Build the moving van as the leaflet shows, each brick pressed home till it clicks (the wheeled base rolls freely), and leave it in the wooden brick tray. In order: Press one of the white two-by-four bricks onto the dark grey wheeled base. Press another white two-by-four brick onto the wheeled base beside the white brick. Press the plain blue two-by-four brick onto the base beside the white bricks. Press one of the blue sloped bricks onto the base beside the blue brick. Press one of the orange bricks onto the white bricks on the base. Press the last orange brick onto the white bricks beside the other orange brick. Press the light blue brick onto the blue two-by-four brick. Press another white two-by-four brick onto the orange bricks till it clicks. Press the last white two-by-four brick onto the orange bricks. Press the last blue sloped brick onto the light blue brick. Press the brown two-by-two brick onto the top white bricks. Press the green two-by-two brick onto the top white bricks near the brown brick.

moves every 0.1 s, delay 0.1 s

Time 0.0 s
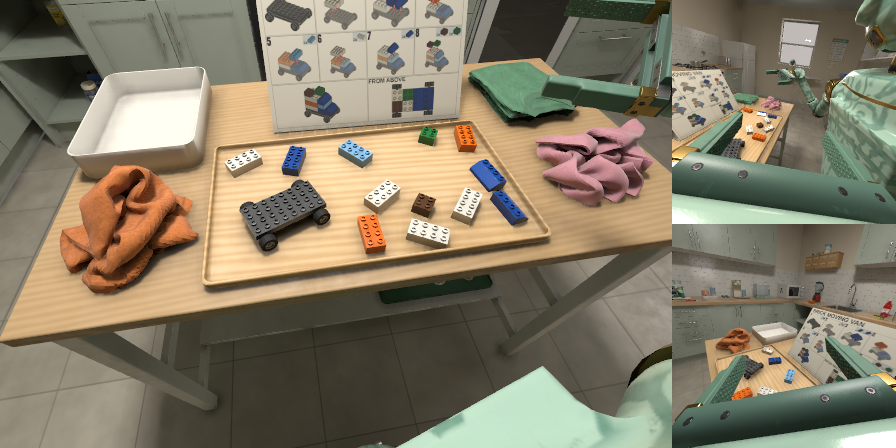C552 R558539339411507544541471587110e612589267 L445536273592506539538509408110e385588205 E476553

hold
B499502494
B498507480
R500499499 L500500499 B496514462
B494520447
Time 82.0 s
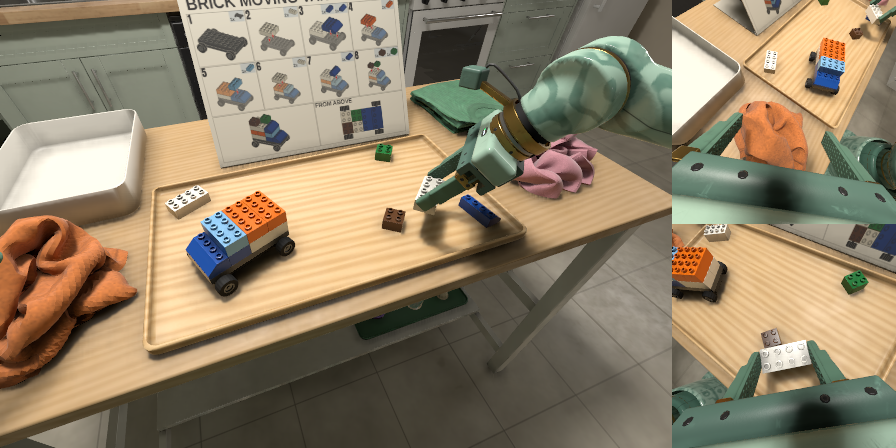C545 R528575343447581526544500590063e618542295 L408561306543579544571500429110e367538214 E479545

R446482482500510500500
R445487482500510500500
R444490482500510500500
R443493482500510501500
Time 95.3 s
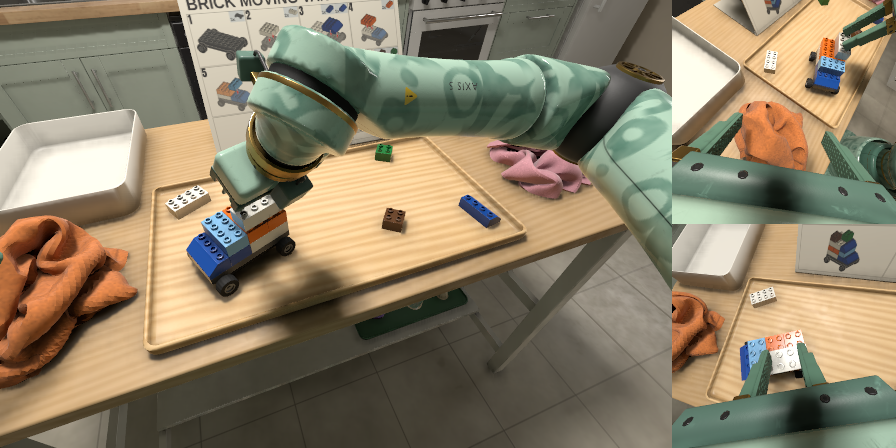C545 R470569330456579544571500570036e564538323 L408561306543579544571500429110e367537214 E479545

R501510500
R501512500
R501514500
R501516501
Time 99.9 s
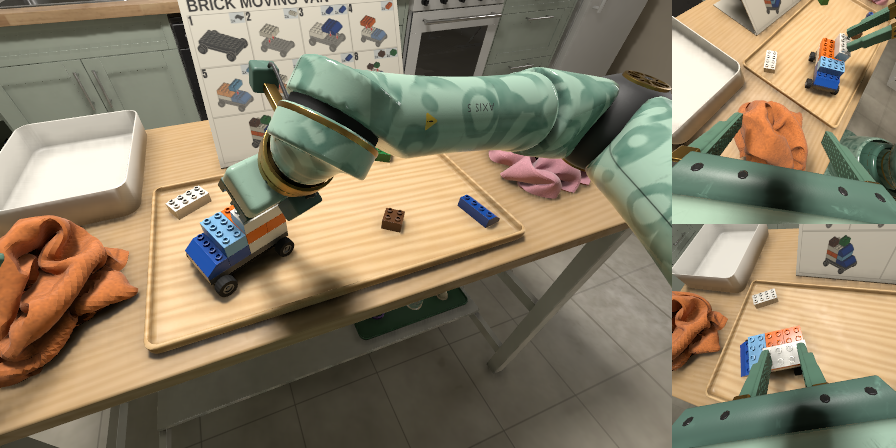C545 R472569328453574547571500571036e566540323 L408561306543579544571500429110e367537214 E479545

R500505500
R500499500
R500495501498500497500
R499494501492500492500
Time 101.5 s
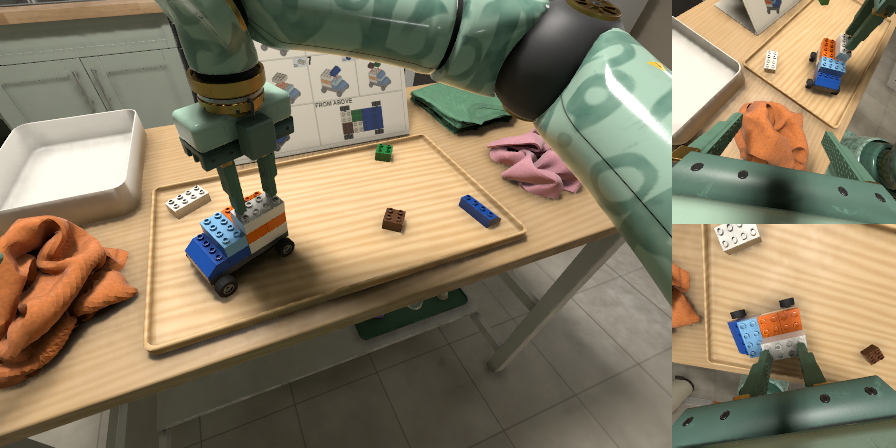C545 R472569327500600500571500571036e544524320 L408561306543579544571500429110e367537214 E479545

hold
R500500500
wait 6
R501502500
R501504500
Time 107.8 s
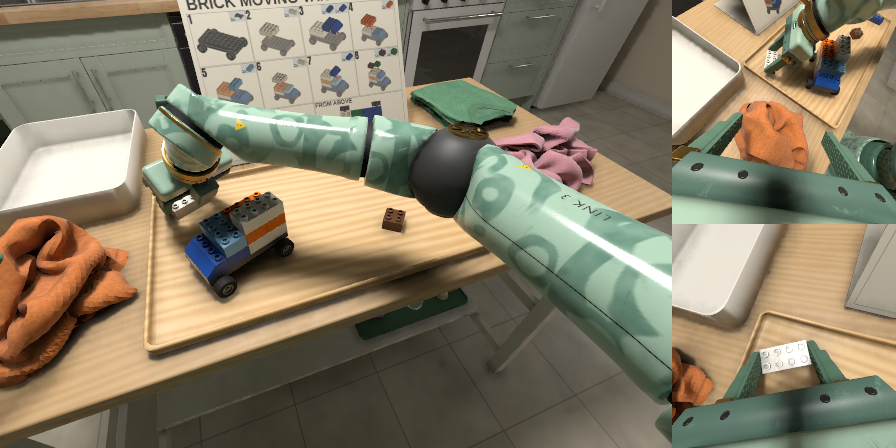C545 R434589353455581538565500576063e530550317 L408561306543579544571500429110e367537214 E479545

R508465495500501500500
R515458490500502500500
R526455483500503500500
R536457476500503500500
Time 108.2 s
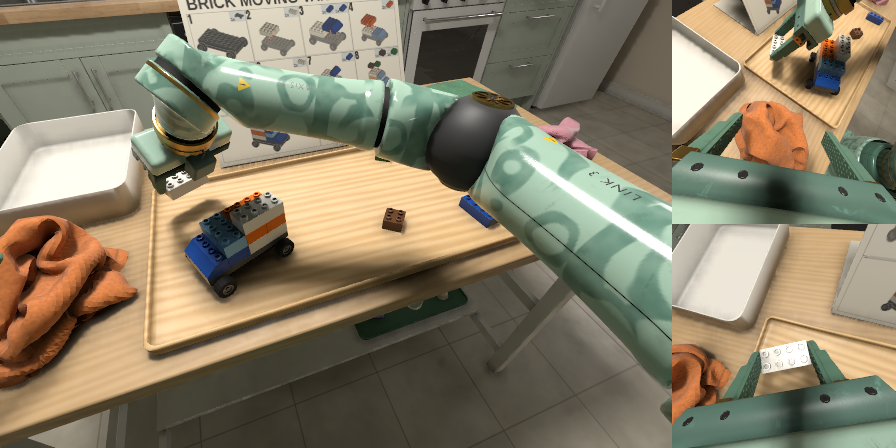C545 R440574349456581539567500575063e536540320 L408561306543579544571500429110e367537214 E479545

R546466470500503500500
R550477467499503499500
R549488468499503499500
R543496471499502499500
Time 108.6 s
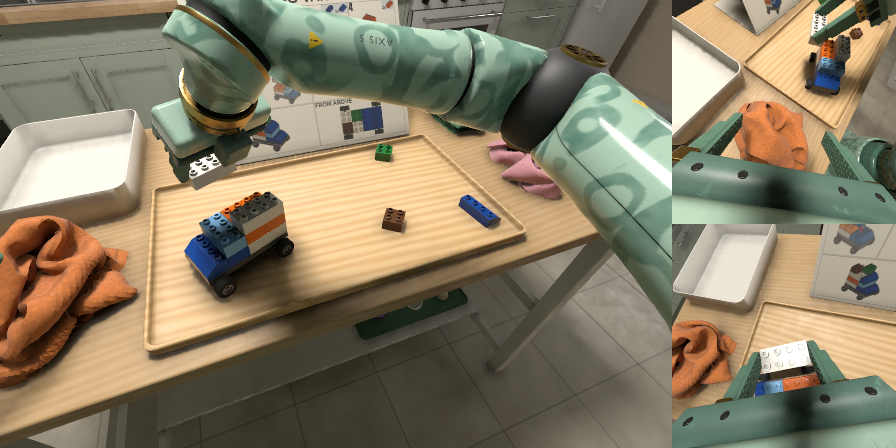C545 R459563337457580541570500572063e553533323 L408561306543579544571500429110e367537214 E479545

R534501478499502499500
R524502484
R512502491
hold
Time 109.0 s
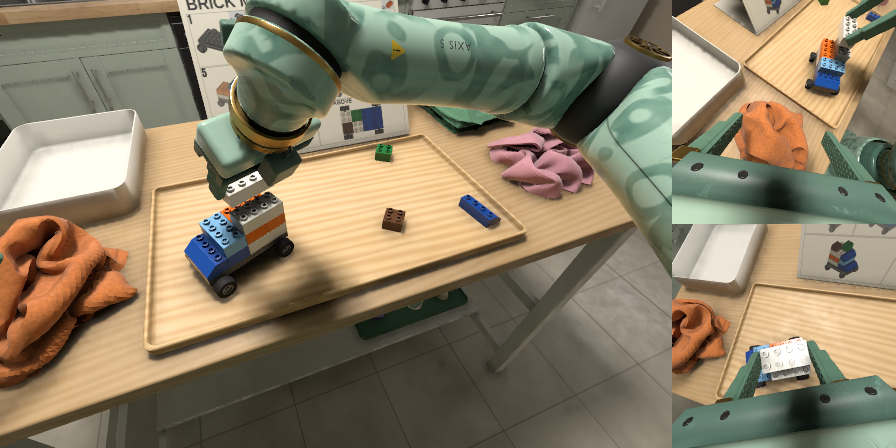C545 R469563330458581542571500570063e562533323 L408561306543579544571500429110e367537214 E479545

R501500499
hold
hold
R496503504
R491506509501500500500
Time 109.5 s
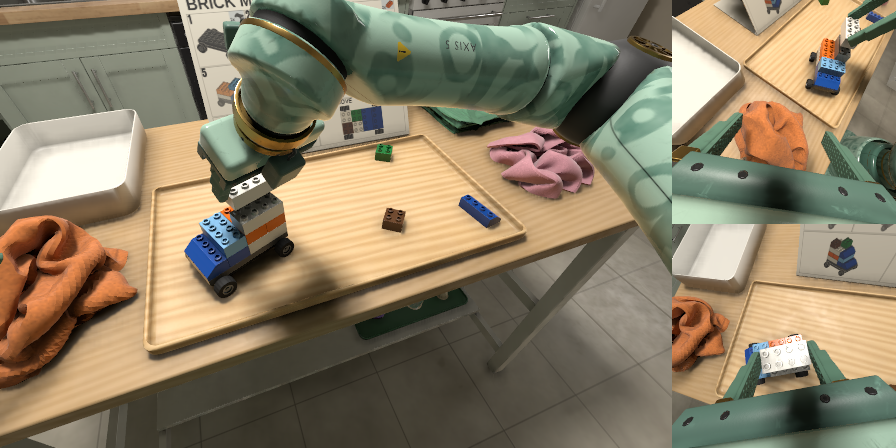C545 R469563330458581541571500570063e561533323 L408561306543579544571500429110e367537214 E479545

R488508512
R489508511
R494511506
R499513501
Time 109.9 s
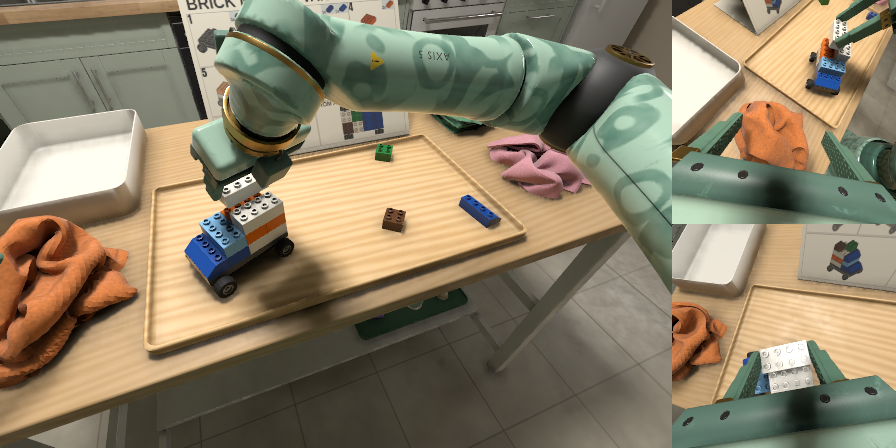C545 R465567335459581542571500570063e558535323 L408561306543579544571500429110e367537214 E479545

R501511498
R501507498
R501503499
hold
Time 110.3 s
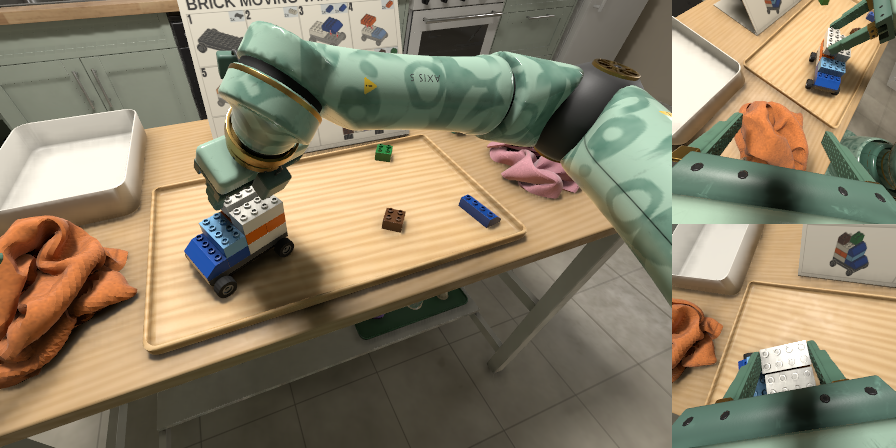C545 R465571334459581542571500570063e559538323 L408561306543579544571500429110e367537214 E479545

hold
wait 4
R501500499500501500500
R501500498
R501501498
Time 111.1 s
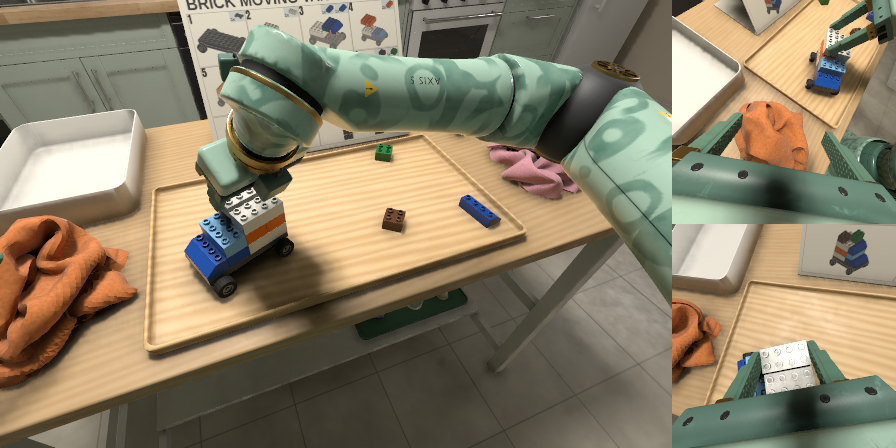C545 R465572334459581542572500570063e559538323 L408561306543579544571500429110e367537214 E479545

R501502499
R501502499
hold
R500502499
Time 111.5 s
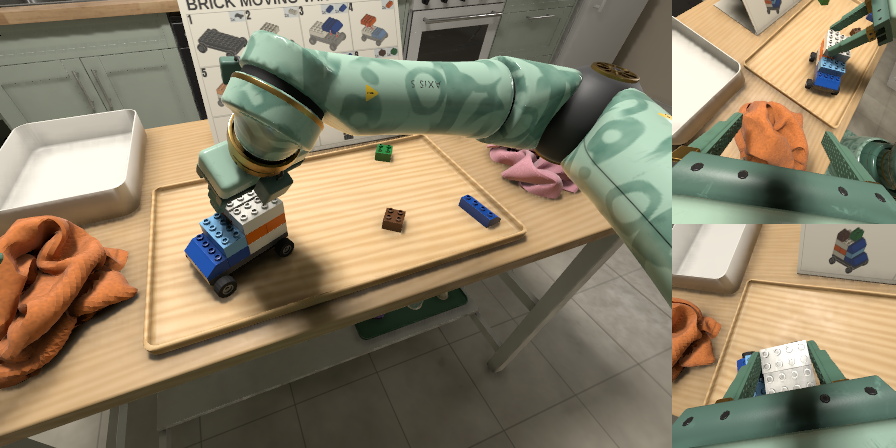C545 R465572334459580543571500570063e559538323 L408561306543579544571500429110e367537214 E479545

R499503500
R500506501
R500509501499500499500
R500513500498500498500
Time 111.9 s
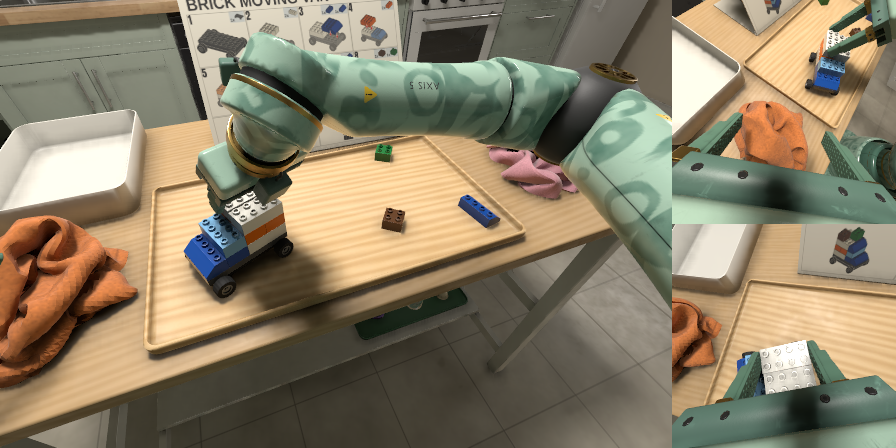C545 R465572334458580543571500570063e559539323 L408561306543579544571500429110e367537214 E479545

R500517500
hold
hold
R501508500498500499500
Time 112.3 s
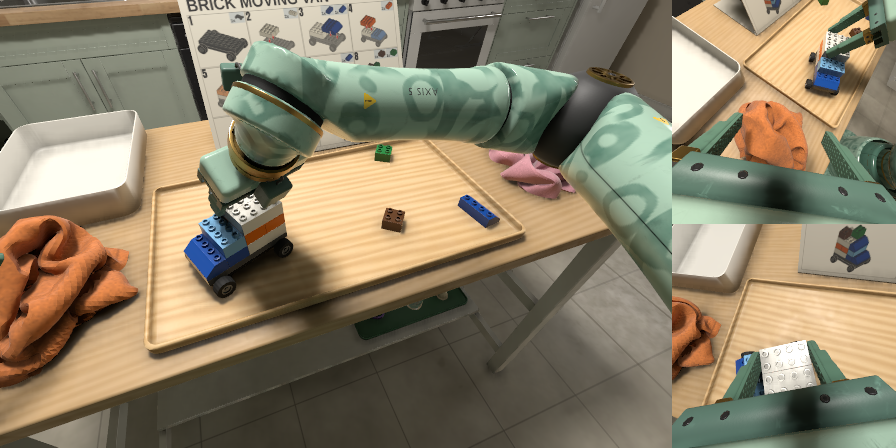C545 R465573334458580543571500570063e559539324 L408561306543579544571500429110e367537214 E479545

R501503500499500499500 L500500501
R501501500
hold
hold
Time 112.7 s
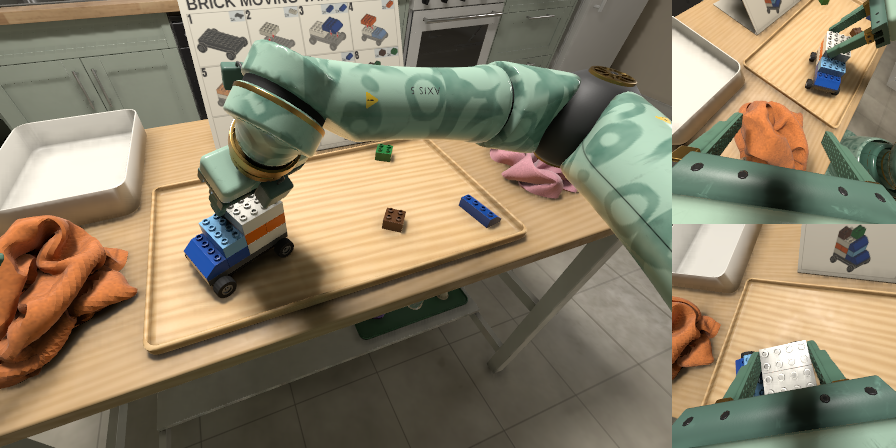C545 R465573334458580543571500570063e559539323 L408561306543579544571500429110e367537214 E479545

hold
hold
R500501499500500500510
R500501499500500500507
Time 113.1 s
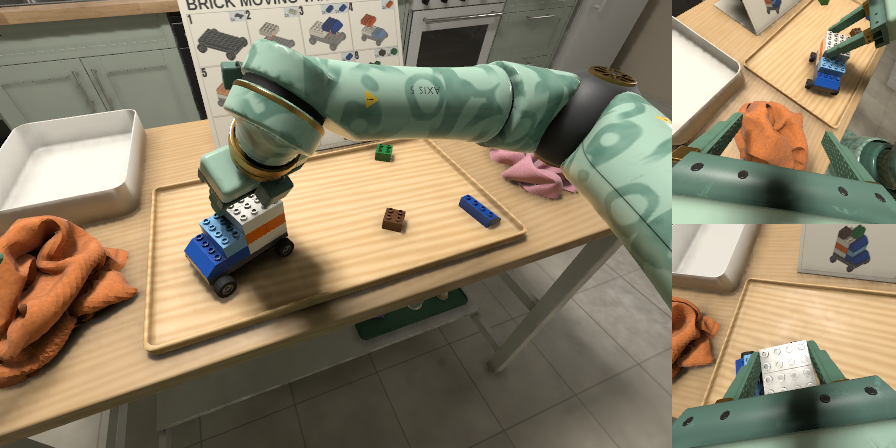C545 R465573334458580543571500570063e559539323 L408561306543579544571500429110e367537214 E479545

hold
hold
R501495500
R501486500
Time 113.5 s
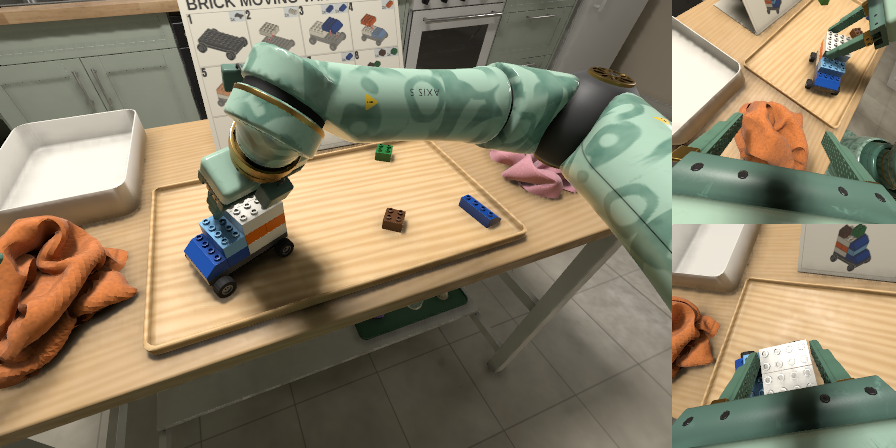C545 R465574334458580543571500570070e559539323 L408561306543579544571500429110e367537214 E479545

R506479500500502500500
R520481502500507500500
R535488505500514500517
R546495507499522500500
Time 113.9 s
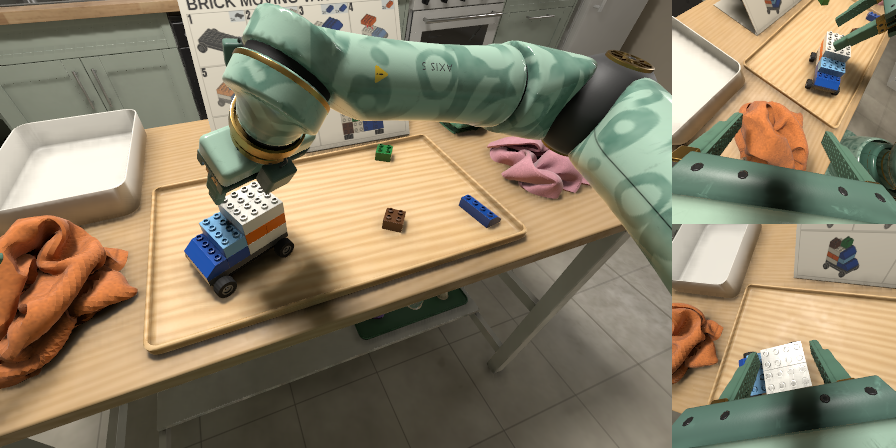C545 R470567335461580545576500565070e564534323 L408561306543579544571500429110e367537214 E479545

R550499507500527500500
R552503506500530499500e522482494
R552504506500531499500e520474492
R552505507500531500500e520475491
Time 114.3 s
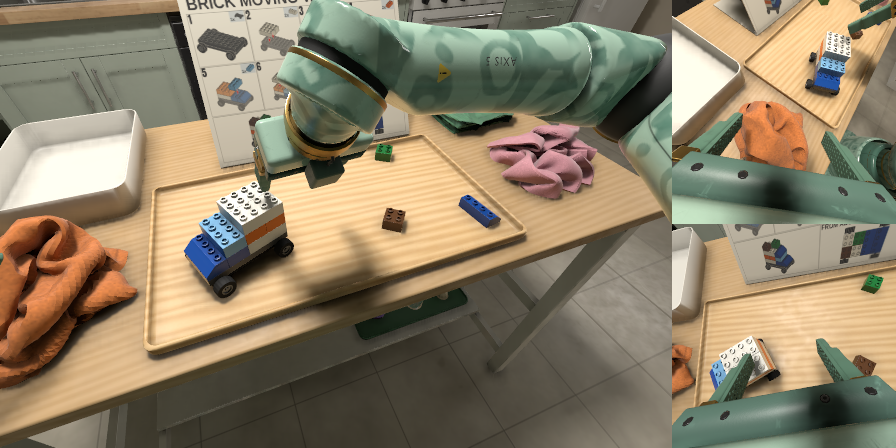C545 R491567338481580556595500532087e574527320 L408561306543579544571500429110e367537214 E479545

R551507507499531500500e519479491
R551508507499531500500e518483491
R551508507500531499500e516487492
R552508507500531499500e517488491
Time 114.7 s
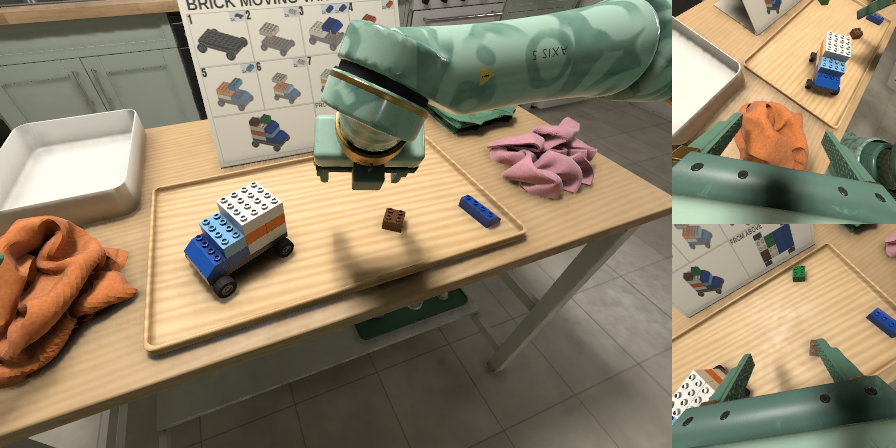C545 R511569341505581559599501489087e582520317 L408561306543579544571500429110e367537214 E479545

R551509507499531499500e516489491
R551509507500531500500e516492491
R551512507500531499500e515496492 Le500499500
R550513507500531499500e516500493
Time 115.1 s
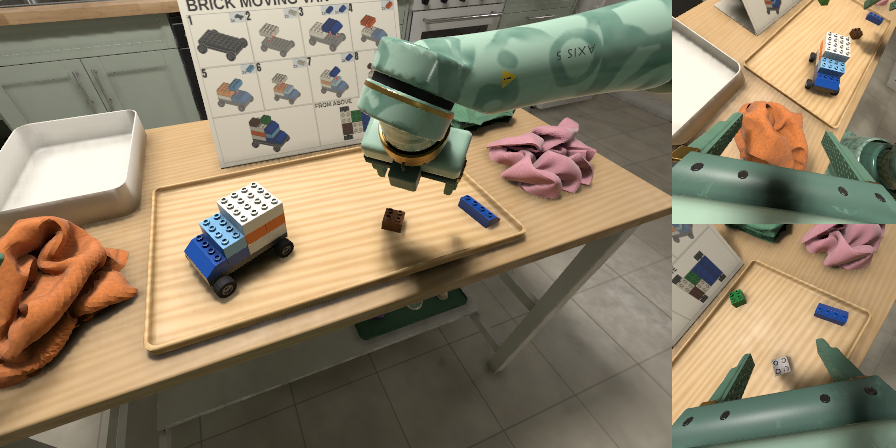C545 R532574345530581551586501448087e589517313 L408561306543579544571500429110e367537214 E479545

R548513506499530500500
R544512505500527500500
R537511505500522499500
R527509504500514499500
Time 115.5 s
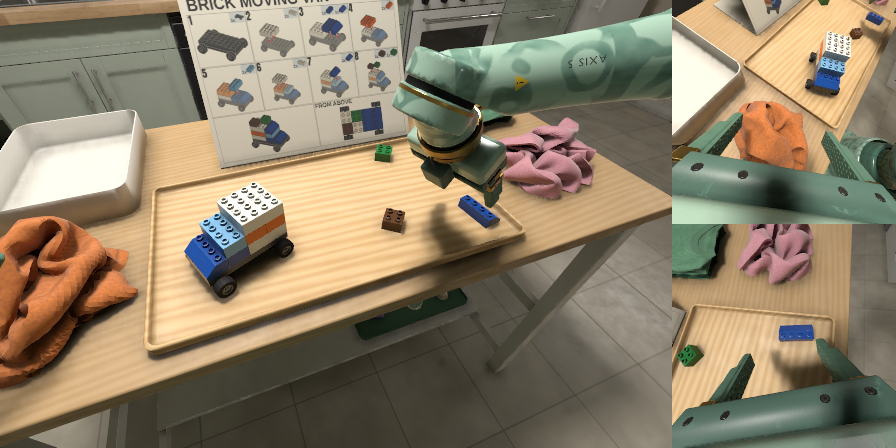C545 R551579348547581535559501419087e595520311 L408561306543579544571500429110e367537214 E479545

R518506502500508500500
R509503500
hold
R500499500500500499500
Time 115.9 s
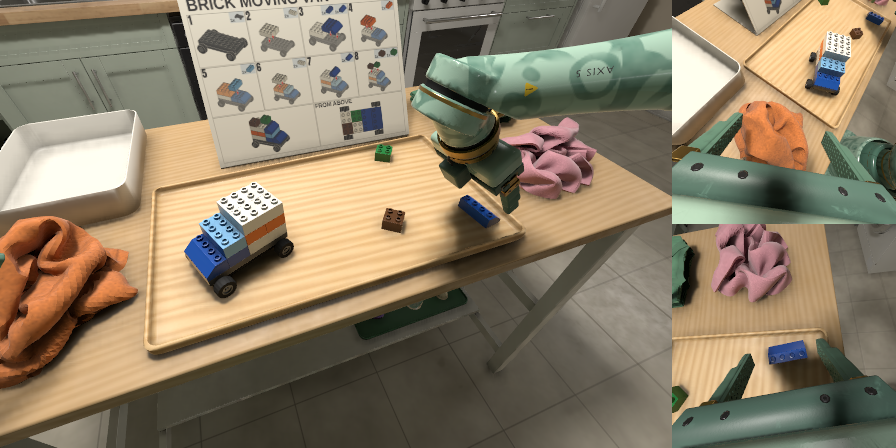C545 R558581348550581529550501413087e598522310 L408561306543579544571500429110e367537214 E479545

R500499500
hold
hold
R504509501500500500486
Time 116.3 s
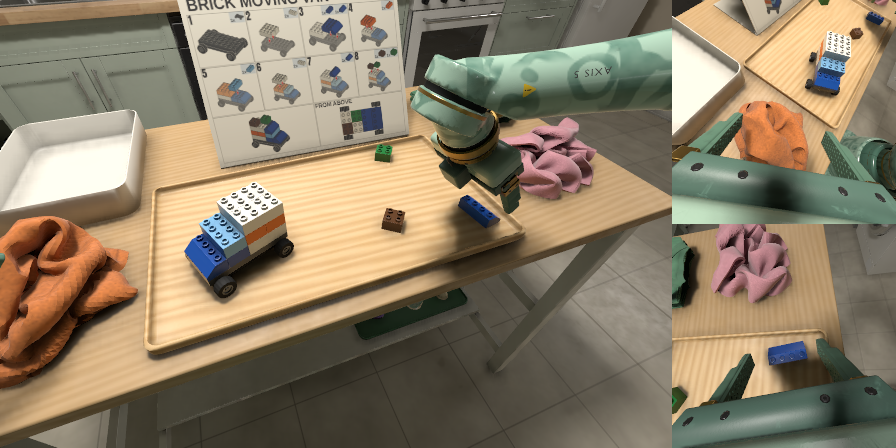C545 R558581349551581529550500413087e597522310 L408561306543579544571500429110e367537214 E479545

R507518503
R506521503
R502519501
R500514500
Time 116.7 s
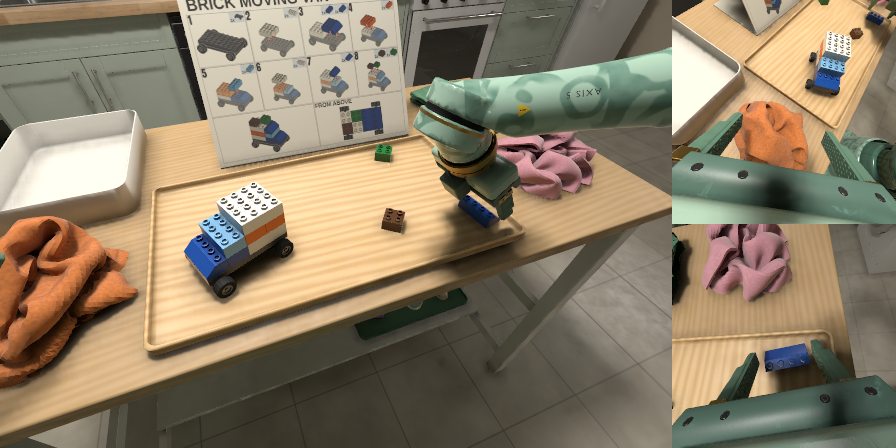C545 R560589350551581529550500413073e598526310 L408561306543579544571500429110e367537214 E479545

R500509500
hold
hold
hold
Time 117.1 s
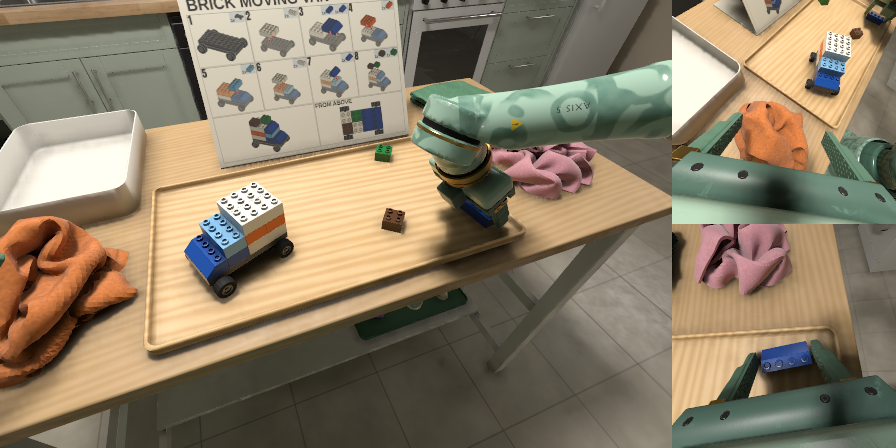C545 R560592350551581529550500413073e598527311 L408561306543579544571500429110e367537214 E479545

R500500499500500500476
hold
hold
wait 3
R500491499500499500500
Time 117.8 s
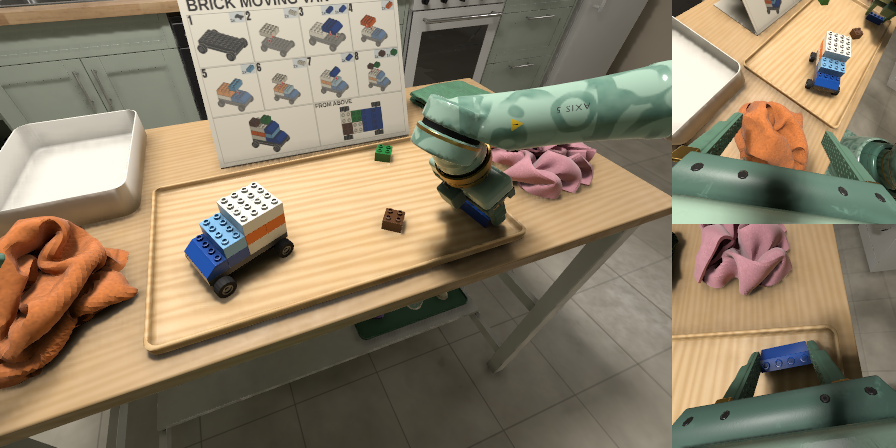C545 R560592350551581529550500413063e598527311 L408561306543579544571500429110e367537214 E479545

R498482498500495500500
R493477497500488501500
R487478496500480500500
R481478495500474500500
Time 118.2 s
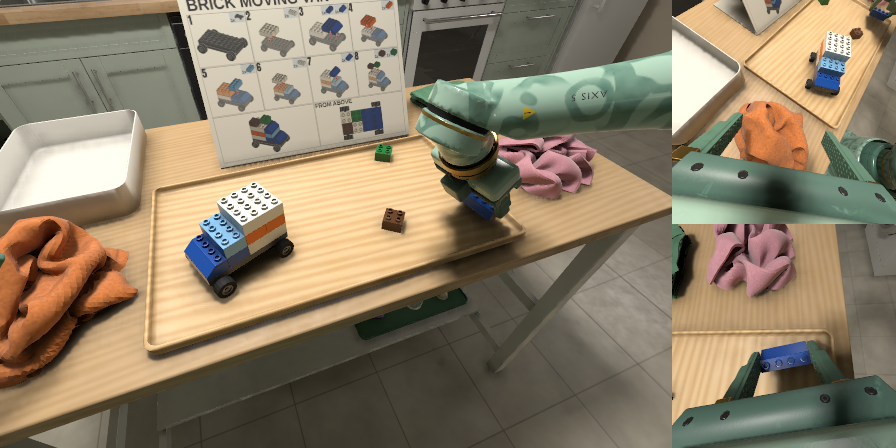C545 R558585349547581535559500420063e600524308 L408561306543579544571500429110e367537214 E479545

R476477493500471500500
R473478492500469500500
R471481492500468500500
R470484491500468501500
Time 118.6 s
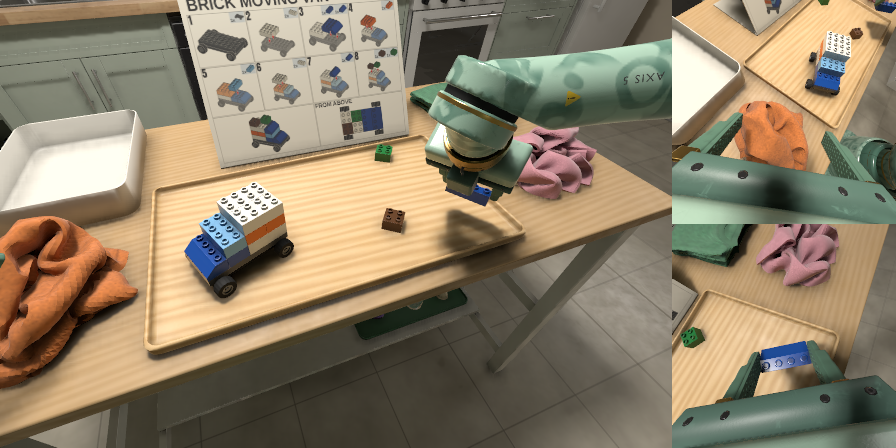C545 R547576346529581551587500451063e603521306 L408561306543579544571500429110e367537214 E479545

R469486491500469501500e506497494
R469487491500469501500
R468489491500469500500
R467490490500469501500
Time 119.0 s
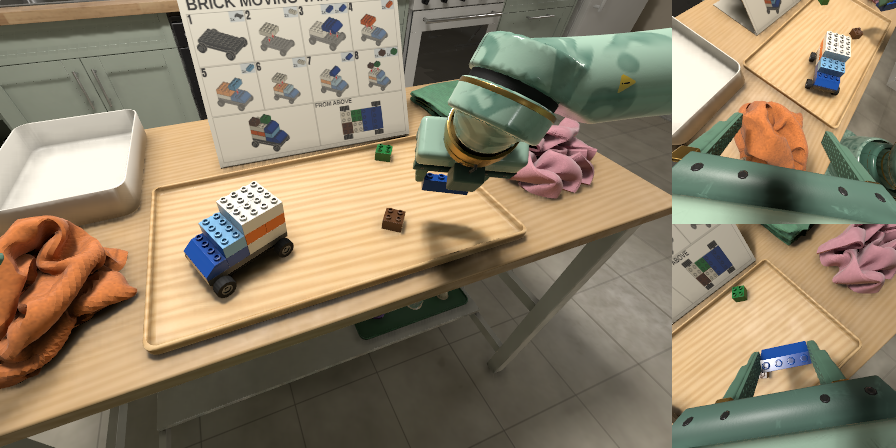C545 R535570342503581559600500495063e605520303 L408561306543579544571500429110e367537214 E479545

R467492490500469501500
R467492491500468501500
R467493491500468501500
R466494490500469501500e497501502
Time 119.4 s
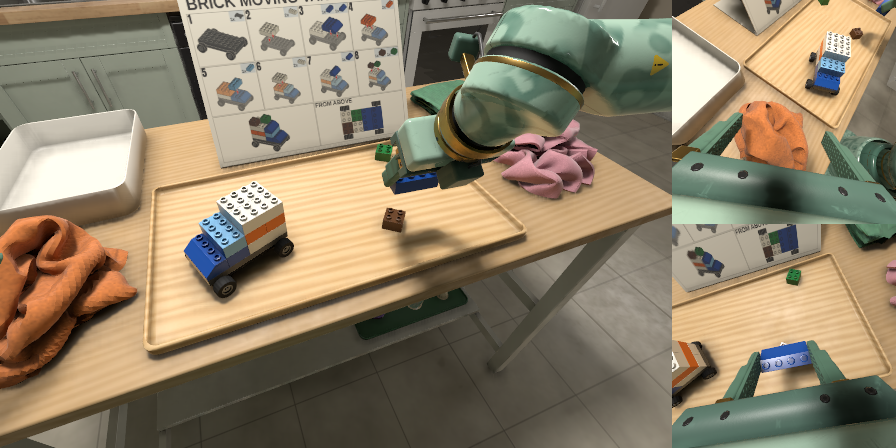C545 R521566338477581554592500539063e606521304 L408561306543579544571500429110e367537214 E479545

R466495490500469501500e495498503
R466495490500468500500e492500506
R467496491500468501500e490503509
R466497491500469501500e487501511
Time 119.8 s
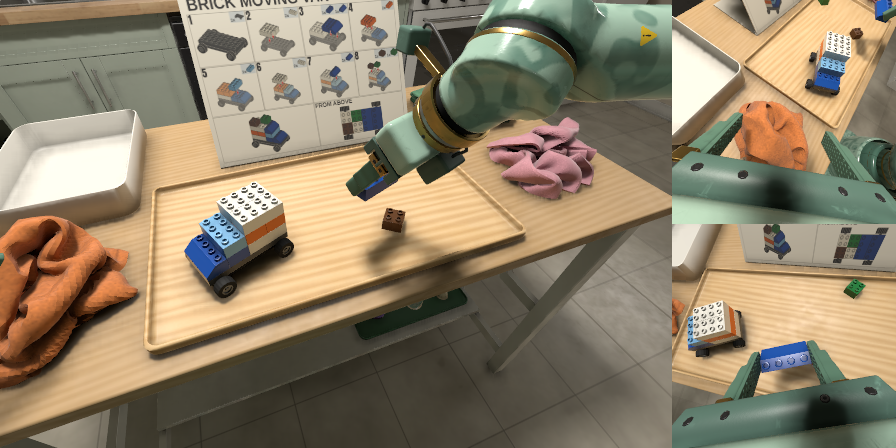C545 R506565334456581539566499575063e602522306 L408561306543579544571500429110e367537214 E479545

R466497491499469501500
R466497490500469500500
R466498490500468501500
R466499490500468501500
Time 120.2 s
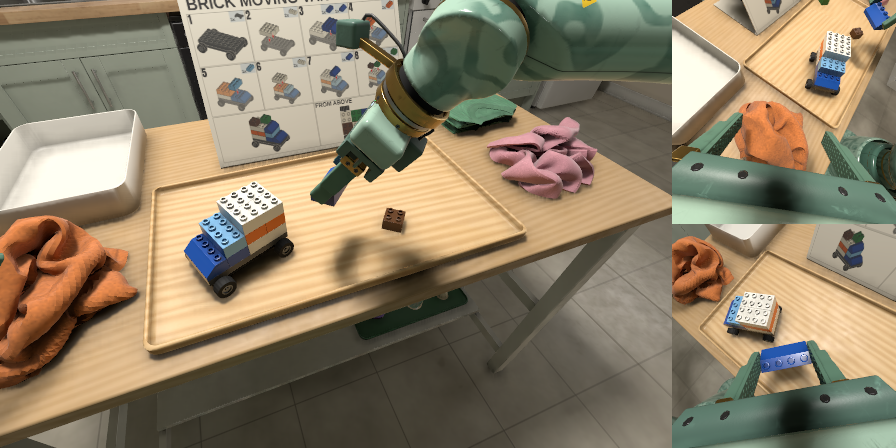C545 R492564330443581516527499596063e594522311 L408561306543579544571500429110e367537214 E479545

R466499491500468500500
R466499490500469500500
R466499490500469501500
R466499490500469501500
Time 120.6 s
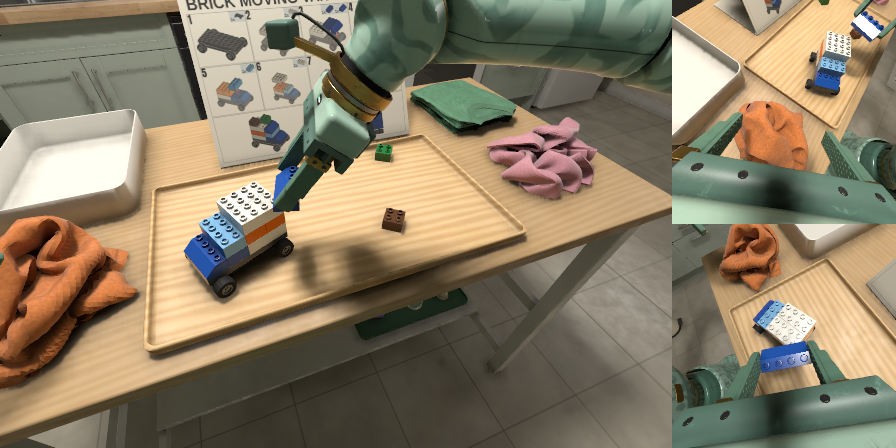C545 R478563326442581489482500598063e579523318 L408561306543579544571500429110e367537214 E479545

R466500490500469501500
R469501491501471500500
R474501492501475501500
R480500494501481501500
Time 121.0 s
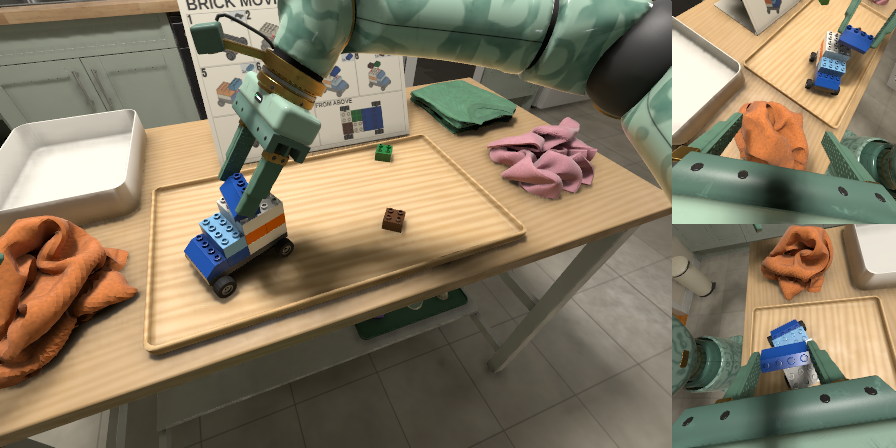C545 R465564322452581466442500582063e559525322 L408561306543579544571500429110e367537214 E479545

R487500496500487500500
R493500497500493500500
hold
hold
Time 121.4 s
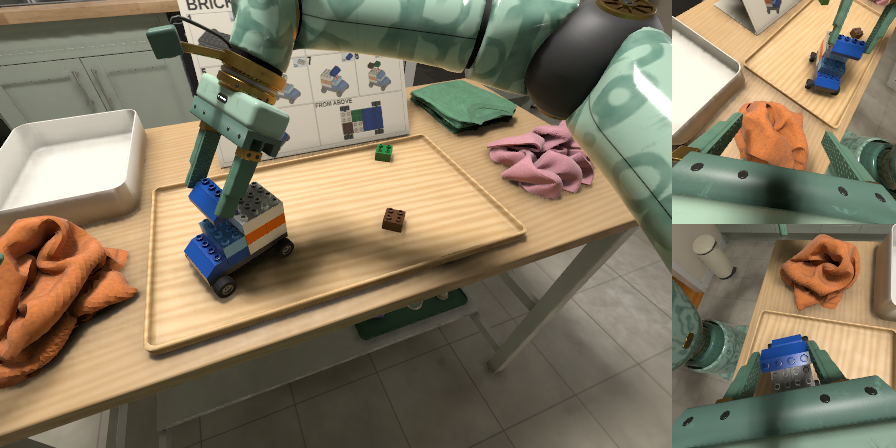C545 R459564321458581458430500571063e552525321 L408561306543579544571500429110e367537214 E479545

hold
hold
R499506499
R498513498501501500500
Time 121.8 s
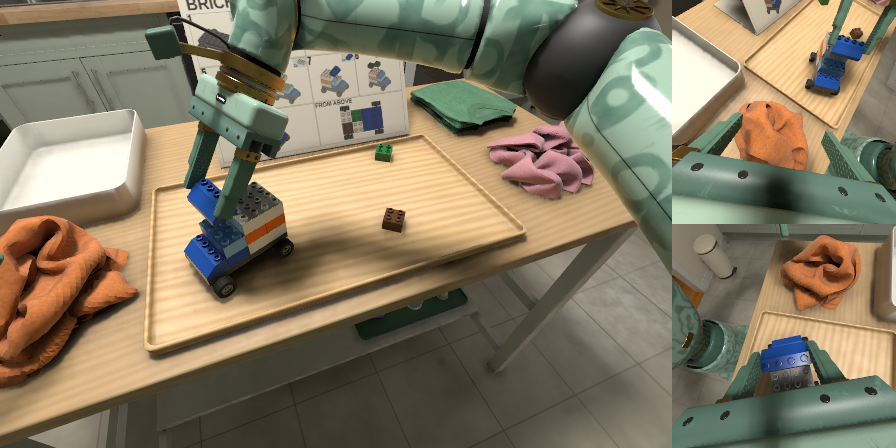C545 R459564321458581459430500571063e552525322 L408561306543579544571500429110e367537214 E479545

R499517499
R501515500
R502512501
R502507500
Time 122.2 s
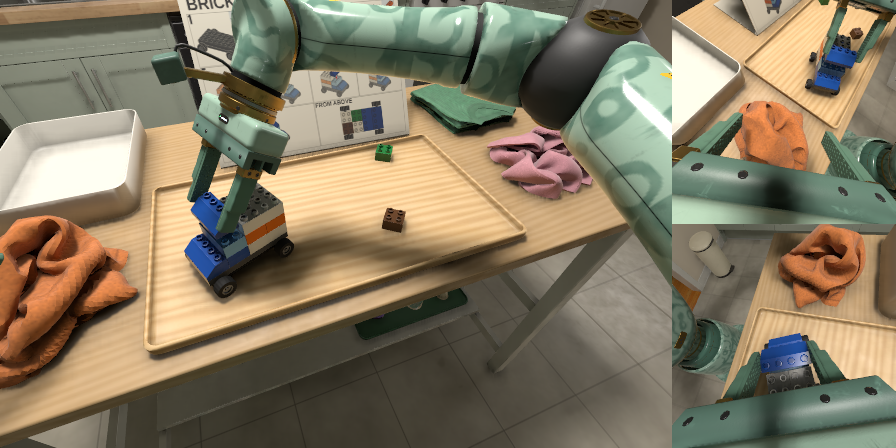C545 R459571321457581459430499572063e552529322 L408561306543579544571500429110e367537214 E479545

R501503500
hold
hold
hold
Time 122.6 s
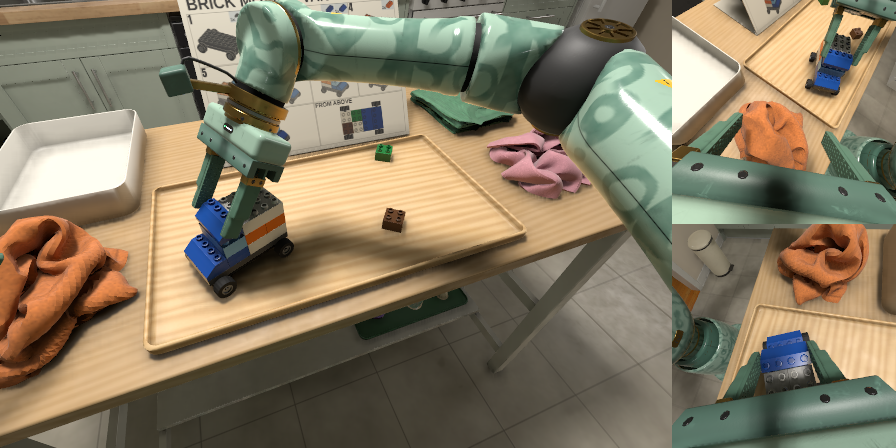C545 R459572321457581460430499572063e553529322 L408561306543579544571500429110e367537214 E479545

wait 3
R501500500
R501501500499500500500
R501502500
hold
R500501500
R500501500
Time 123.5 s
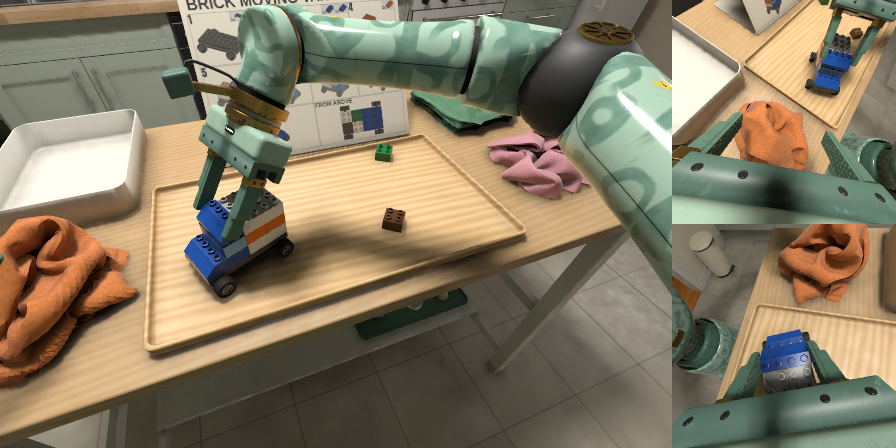C545 R460573321457580459430500572063e553530322 L408561306543579544571500429110e367537214 E479545

hold
R501502499
R501505498500500499500
R501509498
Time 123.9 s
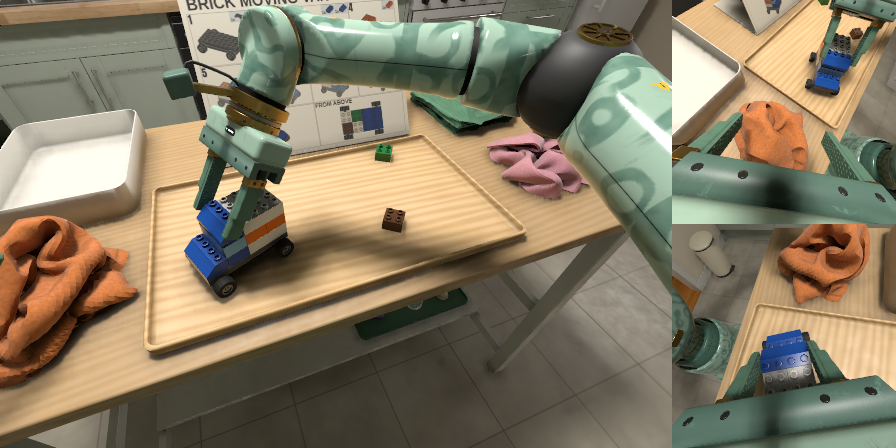C545 R460573321457580459430500572063e553530322 L408561306543579544571500429110e367537214 E479545

R500513497500500498500
R501516497500500497500
R501514497
R502513498
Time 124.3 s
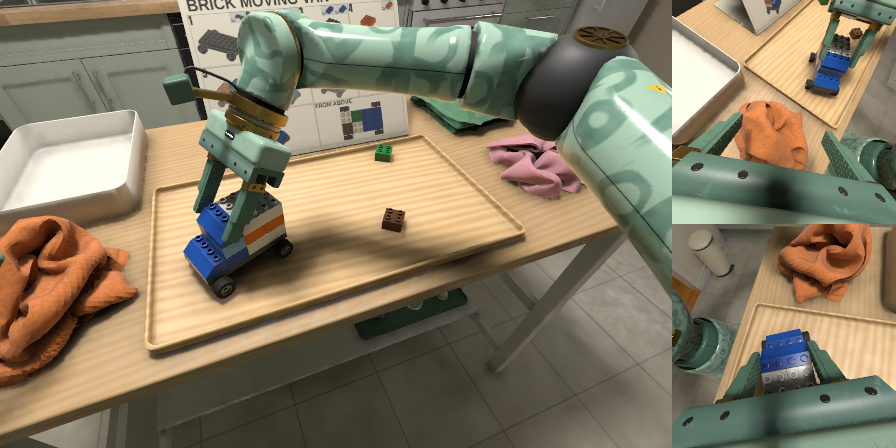C545 R459574321457581459430499572063e552531323 L408561306543579544571500429110e367537214 E479545

R502508500500500498500
R502503501500500499500
R501501500
hold
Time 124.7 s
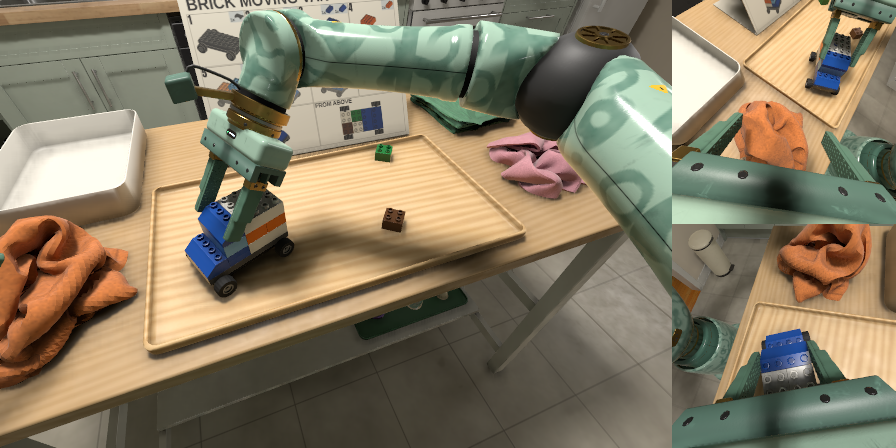C545 R460574321457581459430500572063e553531322 L408561306543579544571500429110e367537214 E479545

hold
hold
hold
R500501499500500499510
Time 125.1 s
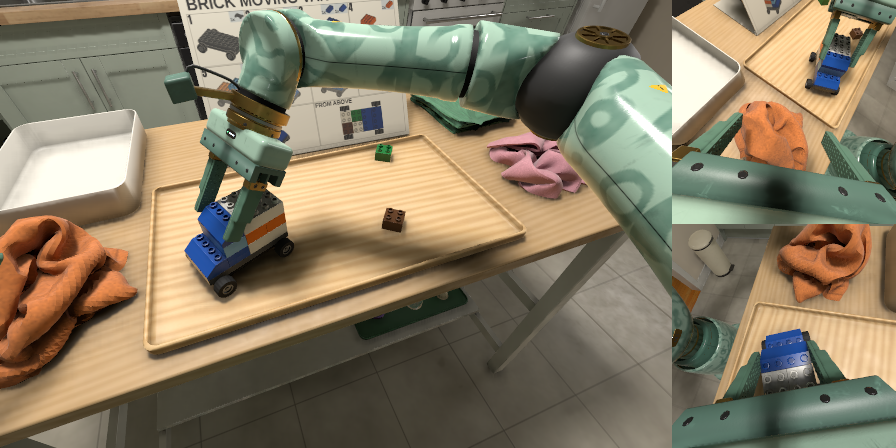C545 R460574321457581459430500572063e553531322 L408561306543579544571500429110e367537214 E479545

R500501499500500499506
hold
hold
hold
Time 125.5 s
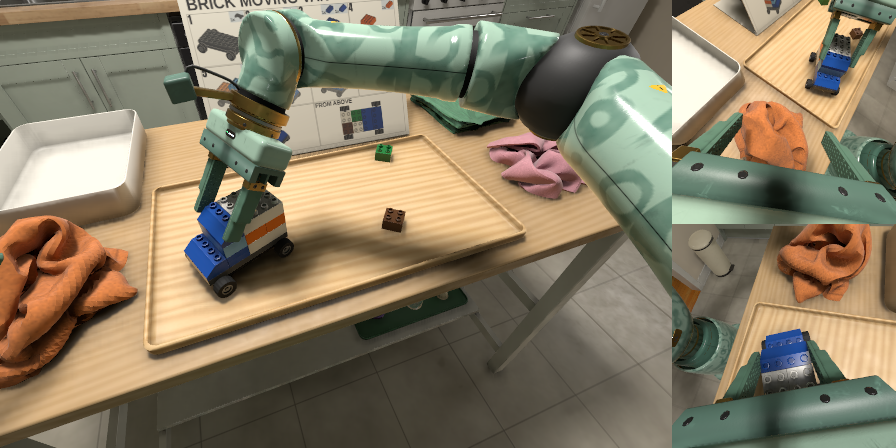C545 R459574321457581459430500572063e553531322 L408561306543579544571500429110e367537214 E479545

hold
R500498500500500500500
R501489500
R504481500500501500500e504487498
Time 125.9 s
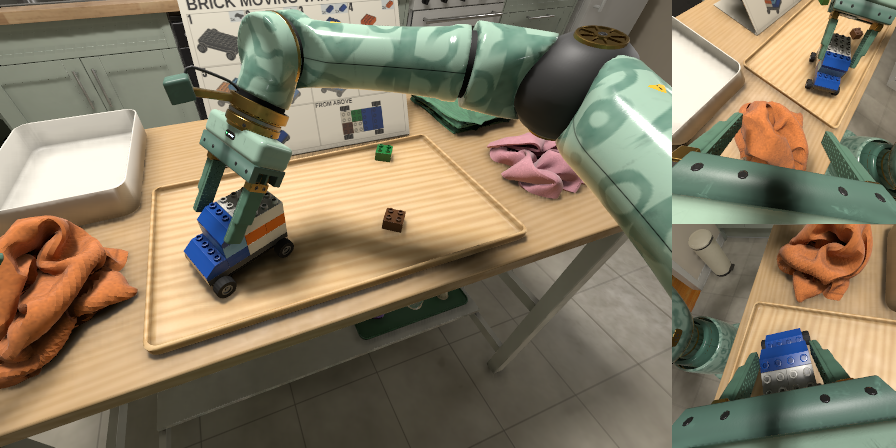C545 R460573321458581459430500572069e552530322 L408561306543579544571500429110e367537214 E479545

R515480504500505500500
R529485509500510500485
R543493513499518501500
R551499516499524501500
